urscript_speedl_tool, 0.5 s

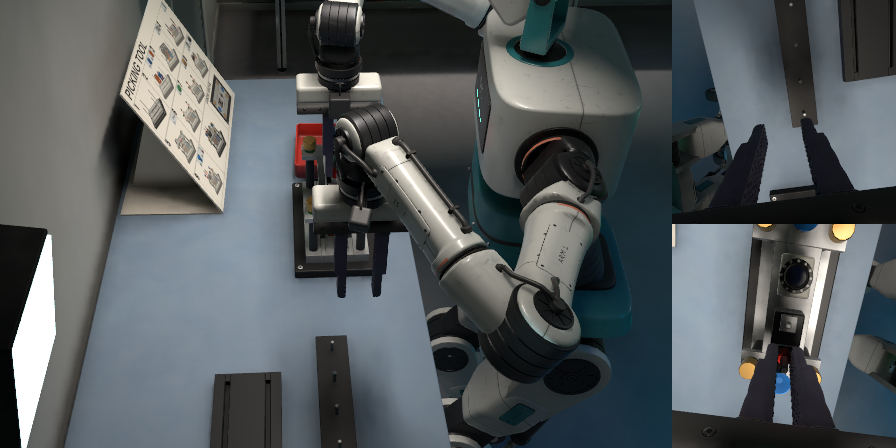R 13 798 1068, 0 100 0, 100 0 6, 14. L 45 802 797, 0 100 0, -100 0 -6, 38. Base. Camera 981, 1 65 76, 100 -2 0

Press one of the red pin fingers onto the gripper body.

speedl(in_tool([0.000, 0.000, -0.002, 0.00, 0.00, 0.00]), a=5) # right
rq_move(202) # right
speedl(in_tool([0.000, 0.000, 0.000, 0.00, 0.00, 0.00]), a=5) # left
rq_move(180) # left
set_base([0.000, 0.000, 0.000])
